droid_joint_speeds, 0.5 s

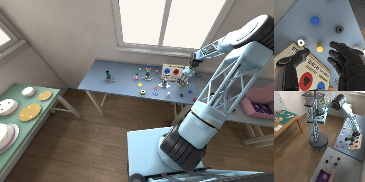R joints 49 47 24 97 -25 43 -135, 648 -356 895, -3 4 -100, -55 84 5, 62, tips 0 -44 176, 30 41 178, 0 42 178, -30 41 178. Torso joints 544. Base. Camera 13 195 1686, 58 -7 -81, -11 -99 0

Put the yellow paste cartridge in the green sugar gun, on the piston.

[-0.02, 0.08, -0.03, 0.00, -0.03, -0.08, 0.02, 0.67, 0.000, 0.013, 0.000, 0.000, -0.015, 0.000, 0.000, -0.014, 0.002, 0.000, -0.014, 0.000, 0.000, 0.000, 0.000, 0.000]
